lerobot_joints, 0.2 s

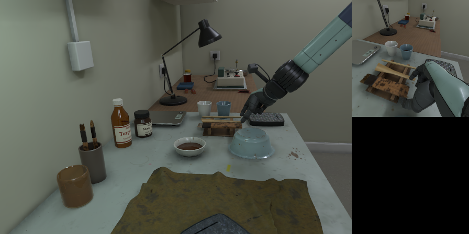R joints 40 37 47 120 -128 31 164, 565 4 71, 38 39 -84, 71 -70 0, 33, tips 15 14 124, 15 79 125, 6 44 74, -10 40 66, -21 39 60. Camera -38 663 384, 80 -49 -33, -54 -84 -6
{"j1.pos": 40.5, "j2.pos": 36.8, "j3.pos": 47.4, "j4.pos": 120.3, "j5.pos": -127.7, "j6.pos": 30.8, "j7.pos": 164.4, "grip.pos": 34, "thumb_x.pos": 14.6, "thumb_y.pos": 13.8, "thumb_z.pos": 124.1, "index_x.pos": 15.1, "index_y.pos": 79.5, "index_z.pos": 124.9, "middle_x.pos": 6.1, "middle_y.pos": 43.6, "middle_z.pos": 74.5, "ring_x.pos": -10.0, "ring_y.pos": 40.1, "ring_z.pos": 65.8, "little_x.pos": -21.4, "little_y.pos": 39.2, "little_z.pos": 59.5}

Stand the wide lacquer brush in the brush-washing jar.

{"j1.pos": 41.2, "j2.pos": 38.3, "j3.pos": 48.4, "j4.pos": 120.3, "j5.pos": -129.2, "j6.pos": 32.0, "j7.pos": 165.1, "grip.pos": 34, "thumb_x.pos": 14.6, "thumb_y.pos": 13.6, "thumb_z.pos": 124.1, "index_x.pos": 15.1, "index_y.pos": 79.6, "index_z.pos": 124.9, "middle_x.pos": 6.1, "middle_y.pos": 43.6, "middle_z.pos": 74.6, "ring_x.pos": -10.1, "ring_y.pos": 40.0, "ring_z.pos": 65.7, "little_x.pos": -21.4, "little_y.pos": 39.2, "little_z.pos": 59.5}
